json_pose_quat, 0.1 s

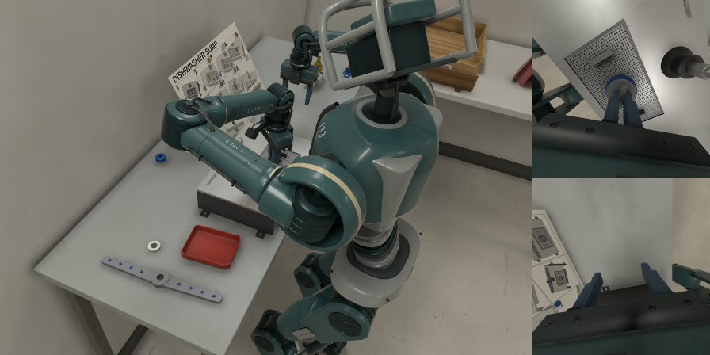R 398 -357 131, 0 0 -100, -98 -17 0, 68. L 303 -72 110, 0 0 -100, 85 -52 0, 9. Base. Camera -138 725 913, 36 -62 -69, -84 -55 6
{"right": {"position": [0.398, -0.357, 0.131], "rotation": [0.000, 0.766, -0.643, -0.002], "gripper": 0.068}, "left": {"position": [0.303, -0.072, 0.110], "rotation": [0.000, -0.872, -0.489, 0.001], "gripper": 0.009}, "base": [0.000, 0.000, 0.000]}

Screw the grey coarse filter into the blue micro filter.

{"left": {"position": [0.304, -0.071, 0.109], "rotation": [0.000, -0.969, -0.245, 0.001], "gripper": 0.000}}
